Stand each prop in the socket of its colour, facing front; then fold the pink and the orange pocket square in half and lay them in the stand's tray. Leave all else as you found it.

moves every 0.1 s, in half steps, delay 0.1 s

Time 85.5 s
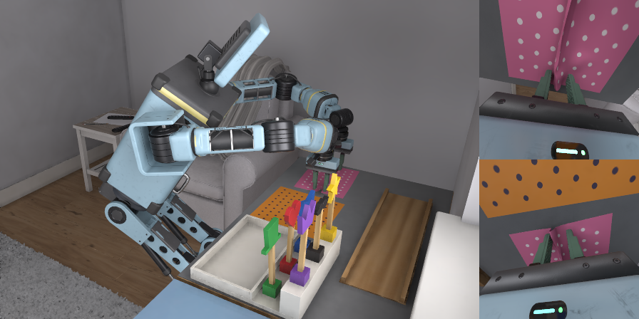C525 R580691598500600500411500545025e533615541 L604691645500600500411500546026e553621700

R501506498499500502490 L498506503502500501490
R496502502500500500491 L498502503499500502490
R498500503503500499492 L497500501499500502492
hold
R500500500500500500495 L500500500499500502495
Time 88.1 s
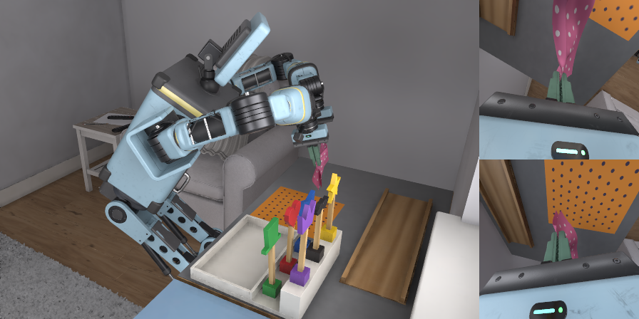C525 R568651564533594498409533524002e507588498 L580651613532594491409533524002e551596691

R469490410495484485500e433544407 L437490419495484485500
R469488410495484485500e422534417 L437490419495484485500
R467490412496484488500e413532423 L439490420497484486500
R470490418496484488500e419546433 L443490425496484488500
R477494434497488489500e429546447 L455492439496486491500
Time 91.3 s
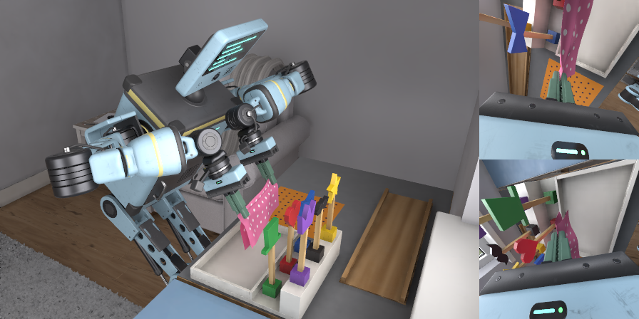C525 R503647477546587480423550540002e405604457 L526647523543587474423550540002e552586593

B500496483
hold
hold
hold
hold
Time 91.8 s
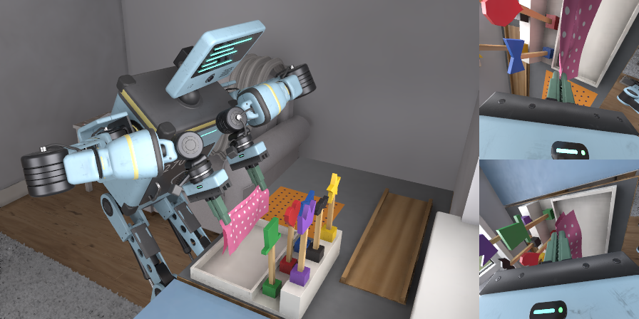C525 R497647474545587478425550543002e401604457 L522647518541587472425550544002e551586589

hold
hold
hold
hold
hold
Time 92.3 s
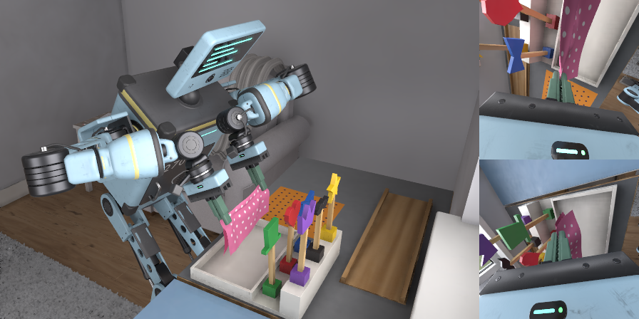C525 R496647474545587478425550543002e401604457 L522647518541587472425550544002e551586589

hold
hold
hold
hold
hold
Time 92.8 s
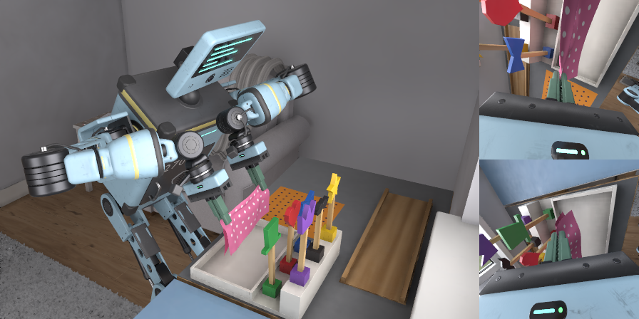C525 R496647474545587478425550543002e401604457 L522647518541587472425550544002e551586589

R517508492 L517506492
R539516482 L538514481
R563524471 L560524471
R573528465501498498500 L571530464500498500500
R567540468e549510497 L565540467
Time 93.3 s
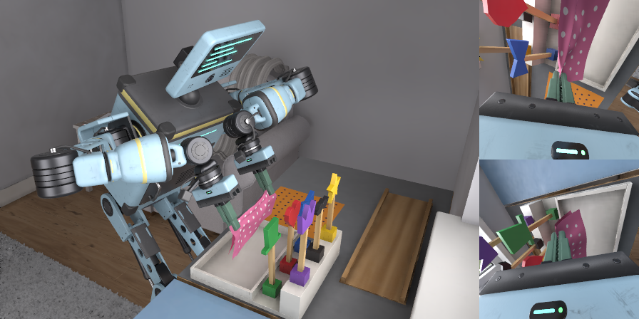C525 R506651469544587478425549543002e411605456 L531651514541587472425550544002e555591589

R551550475e543512498 L551548475e511528497
R527554486 L527554486
R504554498 L504554498
R478542512500500500500 L475542513499500502500
R456530525501500503500 L455530524
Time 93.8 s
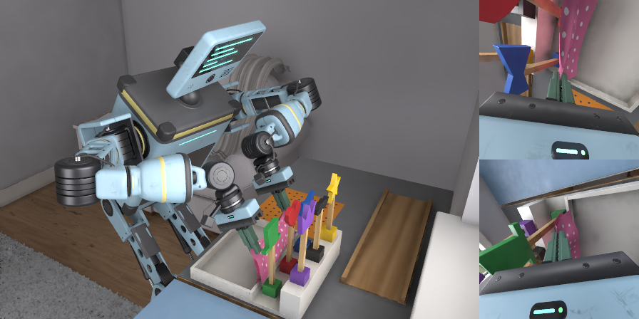C525 R514665464545587479425550543002e415610455 L540664509542587473425550543002e557599587

R448528527502500504500 L449528530502500504500
R449536525504500505500 L452534529504500505500e494510487
R455544524503500507500 L456542525504500505500e492512483
R460548522503500507500 L460550522503500507500e497520486
R463552522503500507500 L463552522503500507500
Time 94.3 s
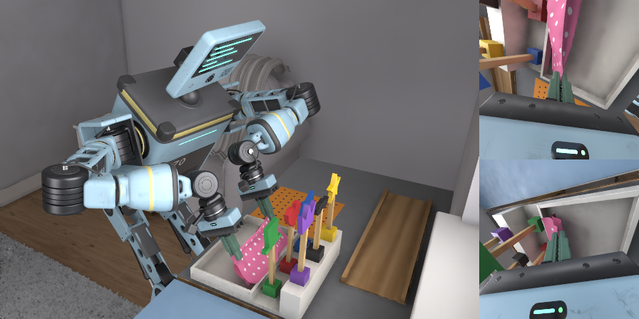C525 R502674472542589480423546544002e408614455 L527674517538589474423546544002e555602584

R462550519503500507500 L463550522505500508500
R466544517504500505500e490510501 L466542517
R474534515504500505500e493506500 L473534514502500504500
R486518508 L486520508
hold
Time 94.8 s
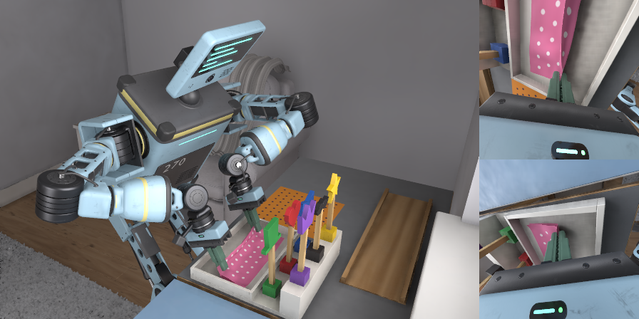C525 R493686476537591483421541545002e405618455 L518686521534591477421541545002e554609581

hold
hold
R502500501500500500510 L500500500500500500510
hold
R500500500
hold
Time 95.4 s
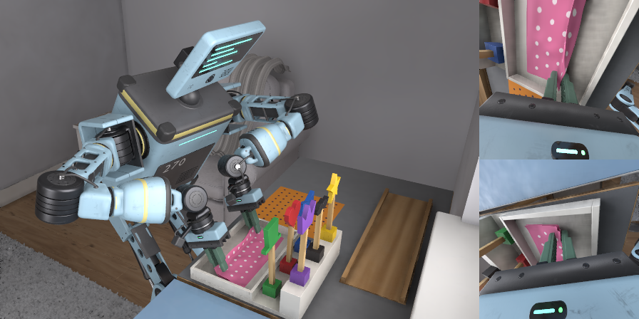C525 R493686477537591483421541545012e405618455 L518686521534591477421541545011e554609581

R497498501 L499498502
R490484505 L491484506
R484464511500500500540 L484464511500500500540
R494446522501500503500 L494448522501500503500
R511442535503500507500 L514442534504500505500e522458544
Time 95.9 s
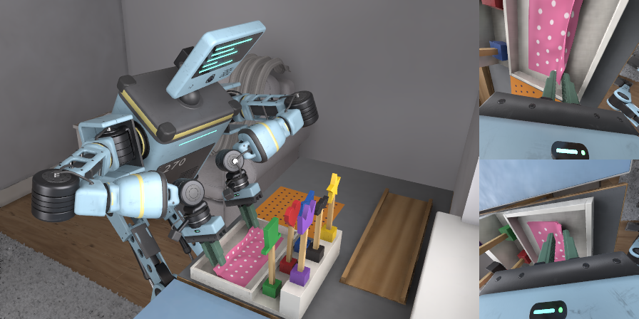C525 R491679479537592484420540545031e403615455 L516679524533591477420540545027e555605583

R538464556504502512500 L542464554506500509500
R558492573507502516500e623470510 L560492570509500512500
R567506581509502520500e634472519 L570506581510502514500
R566508583509502520500e630484529 L570508581510502514500
R566508583508502517500e626494540 L568508580510500514500
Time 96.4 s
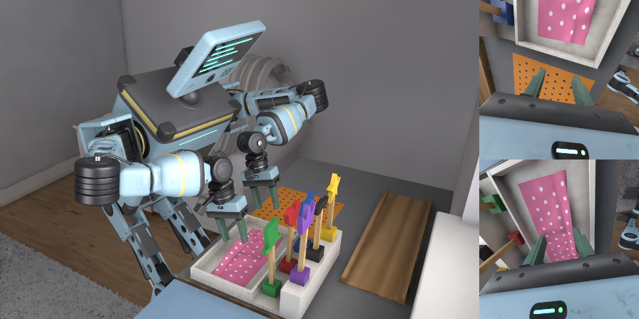C525 R508675501521597490416523549052e434608459 L534675545522596484417527549052e568602607

R566508583508502517500e618496549 L568508580510500514500
R564508582509500520500 L569508583510500514500
R566504583508500517500 L570504581509500512500e512516611
R566504583508502514500 L568504580509500512500e504514608
R566506583506502513500 L568508580510500514500e497516604
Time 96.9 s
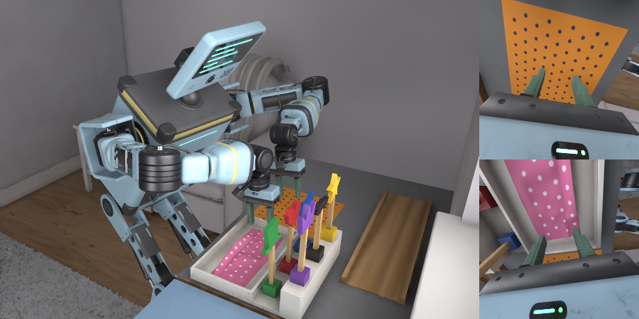C525 R526677523504600498414505552052e463608474 L553677567509599493415511551052e574608639

R566508580505500510500 L569508578510500514500
R564506575504500505500 L565504573510502511500
R550504559502500501500 L550504559506502509500
R535502543 L535504543506500506500
R520500522500500500500 L520502522
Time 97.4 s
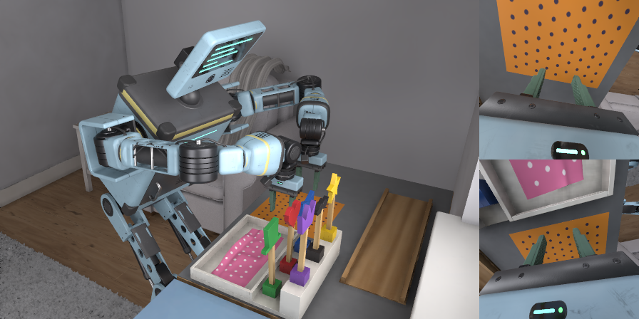C525 R540678539500600500414500552052e480612492 L567678583500600500414500552052e571613659

L506500506502500501500
hold
hold
R505522496 L506520501
R510546495501500498500 L511542505501498498500e502508497
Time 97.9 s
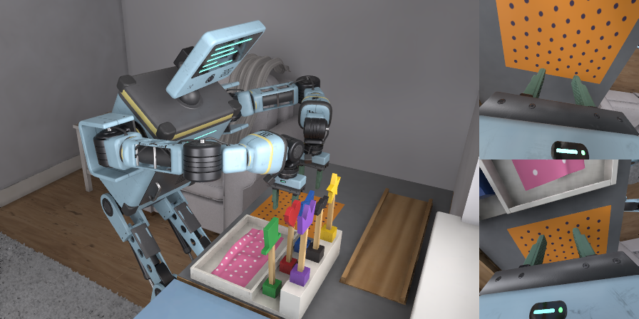C525 R541680539500600500414500552052e481614493 L568680584500600500415500552052e571614659

R507554497 L509550505
R501548498 L503546502
R500538500 L500538500
R500526500 L498528499
R500514500 L500514500
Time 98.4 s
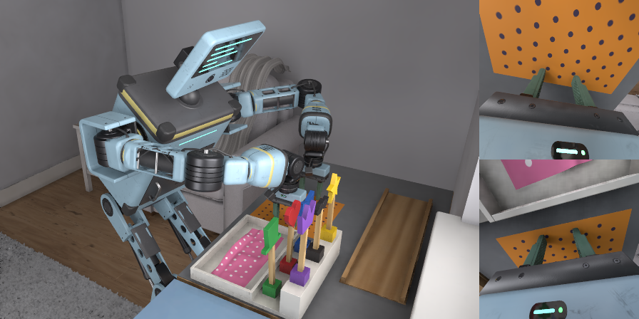C525 R542691539501600500414500552052e482620493 L569691584501600500414500551052e572617658

hold
L500508500
hold
R500510500500498500490 L500508500500500500490
R500512500500498500490 L500510500500500500490
R501512498500500500490 L500512500500500500490
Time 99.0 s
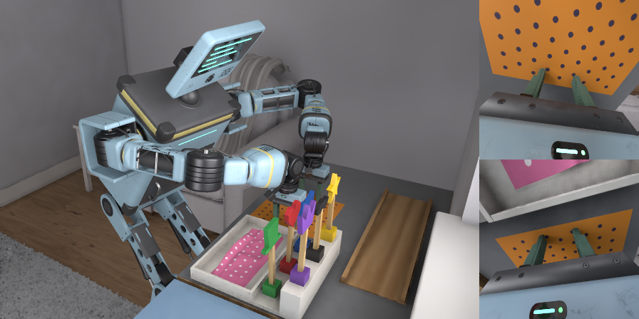C525 R542691539500600500414500551044e482620493 L569691584500600500414500551045e572617658

R501512498500500500490 L502510501500500500490
R502510497500500500490 L503508499500500500490
R501510498500500500490 L503508499500500500490
R501510498500500500490 L502508501500500500490
R501508498500500500490 L502506501500500500490
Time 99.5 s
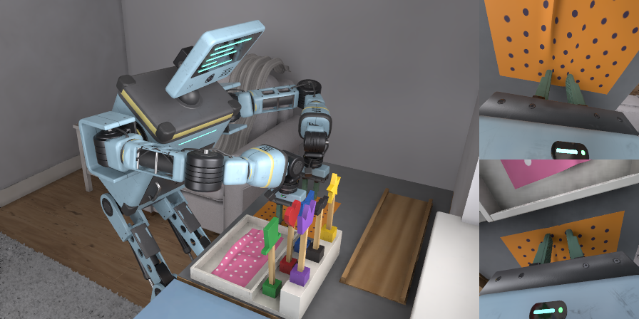C525 R542691539500600500414500551026e482620493 L569691584500600500414500551025e572617658

R501504498500500500490 L502504501500500500490
R501502498501500498491 L501502498500500500491
R503500499503500499492 L501500498499500502492
R503500499503500499495
L500500500500500500495
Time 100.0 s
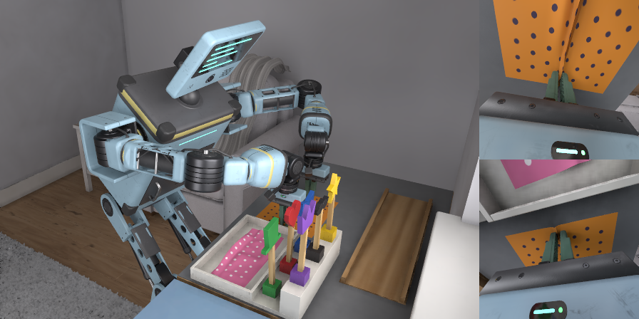C525 R542691539501600501414500551002e482620493 L569691584499600499414500551006e572617659

hold
hold
R500476500499500497500 L500474500497500498500
R500448500497500493500 L498446499496500495500
R499426502495500492500 L498426499495500492500e491474518
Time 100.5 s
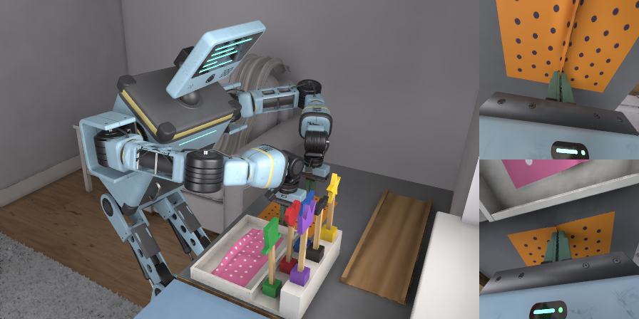C525 R542687539503600501414502551002e481617492 L569687584501600498414502551002e571616660

R499416502495500492500 L500416500494500491500e489468514
R500410500496500491500 L499410497493500493500e488468519
R499410494496500491500 L497410493493500493500e490470508
R492416479496500488500 L490416478494498491500e497468489
R485424456494500487500 L483424455493498489500e505462465
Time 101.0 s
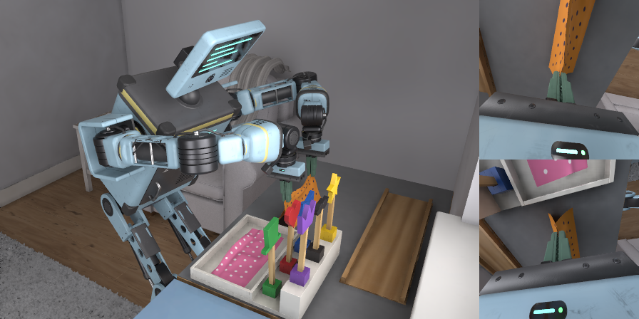C525 R541662537513599496415513551002e476603489 L568661582509599491415513551002e569607663

R475448426494500487500 L475450426492500486500e511458436
R467476405494498487500 L468476407492500486500e514462412
R464492395492498486500 L463492397492500486500e512468397
R464494395492500486500 L462494394491500485500e504470390
R465496396491500488500 L461496396490500486500e496472389
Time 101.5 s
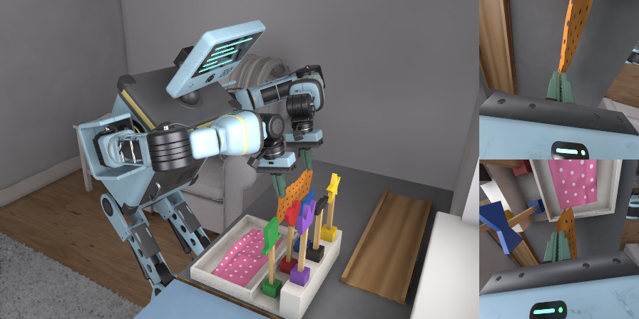C525 R532654513526596490417528549002e457598472 L559653557522596484417527549002e571597638

R465496396491500488500 L461496396491500488500e489474392
R464498395494500487500 L463496397491498488500e481480390
R462498394494500487500 L461496396492498486500e475484393
R464496395491498488500 L463496397492500486500e466488395
R464494395491498488500 L463496397491500485500e460490400
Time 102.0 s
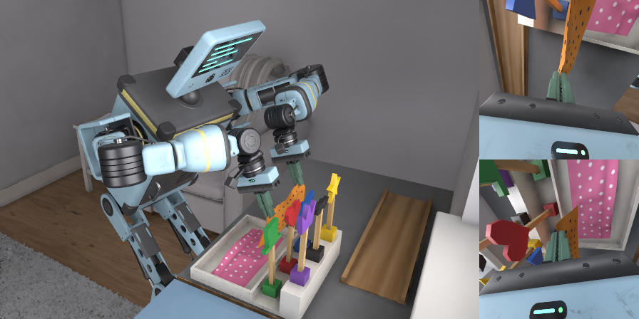C525 R523653487537592484421540546002e432602460 L549652531533592478420539546002e565592608

R466496399491500488500 L463498400490500486500e454494403
R469506406493500489500 L465506408491500488500e455502413
R480530438495500492500 L478528440e471516440
R487550475 L486550477e489524468
R473548509 L475548510
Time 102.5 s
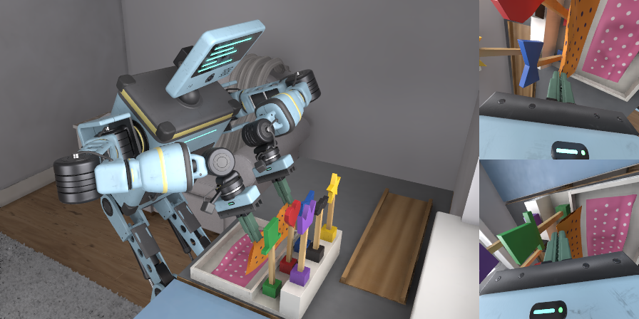C525 R514658464545587479425550543002e416609456 L540658509542587473424550543002e555594589

R454536525501500503500 L455538527
R446538530502500504500e466508498 L446536530502500504500
R450548528504500505500 L450546528504500505500
R456554525504500505500 L458556526503500507500
R460558522503500507500 L462558524503500507500
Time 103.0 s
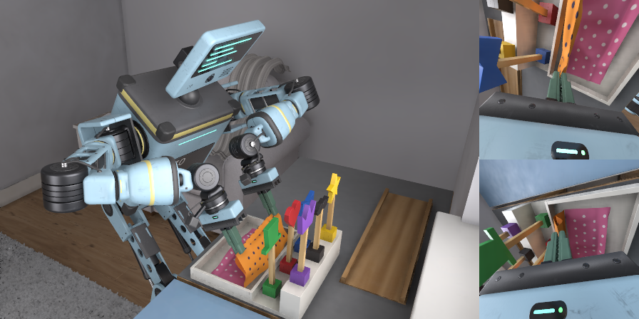C525 R503669471543588480423547544002e407613455 L528668516539588474423547543002e555598585

R460558522503500507500 L460558522503500507500e494528480
R460556522503500507500 L460556522503500507500e490526478
R464552520504500505500 L464550520504500505500e494524482
R472540515502500504500 L473540516502500504500
R483524508 L485524509
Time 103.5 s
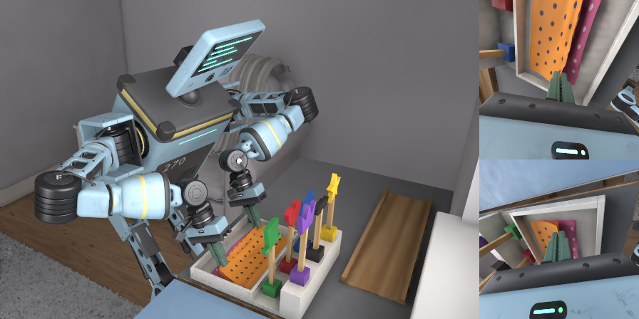C525 R493684477538591483421542545002e403619455 L518683522535591477421542545002e553606580

R496506502502500501500
L500500500502500501500
hold
hold
R500500500500500500510 L500500500500500500510
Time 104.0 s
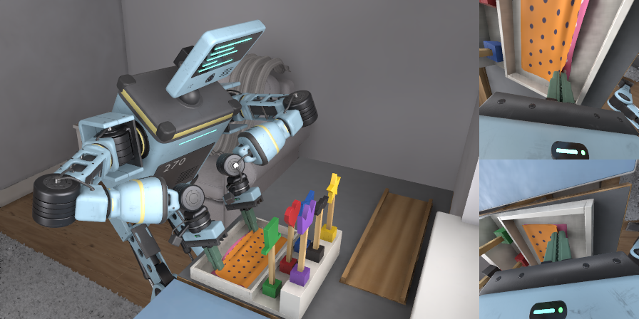C525 R491686478538591484421541545002e403620455 L517685522534591477420541545002e553606580

hold
hold
hold
R499498502 L499496502
R490484505 L490484505
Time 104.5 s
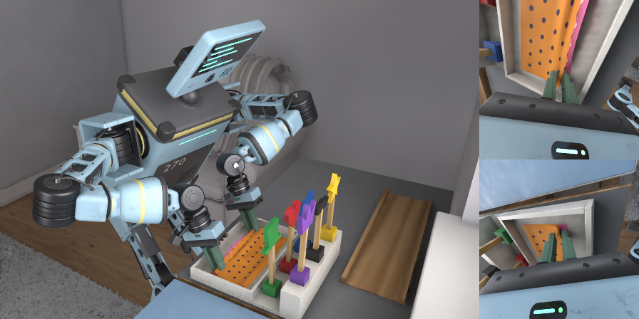C525 R491686478538591484421541545012e403620455 L517685522534591477420541545012e553606580

R483466508498500499540 L483466508498500499540
R487442506498500499540 L487442506498500499540
R500426500500500500540 L500426500500500500540
R522422488501500503533e511462502 L522424488502500501534e503456525
R539430479e525458501 L539430479
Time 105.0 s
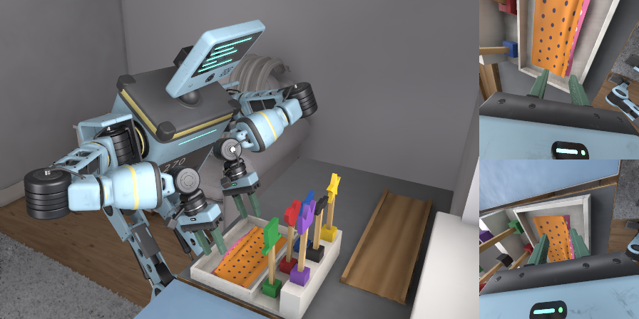C525 R491670478538591483421541545056e401613455 L516669523534591477421541545052e553597584

R538444481500500500500 L539444479
R527462486 L526462485
R512480491 L512480491
hold
R501500498
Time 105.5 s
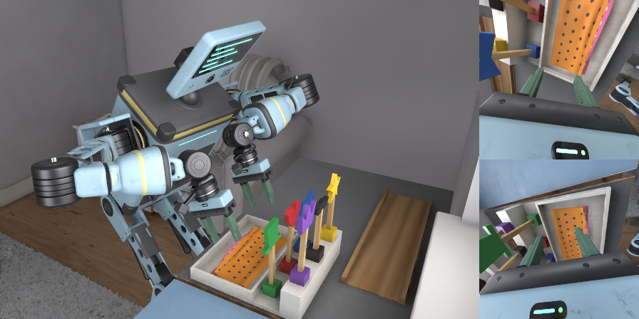C525 R497661475537591483421541545060e405609456 L522660519534591477420540545060e554594587

L500500500
hold
hold
hold
hold
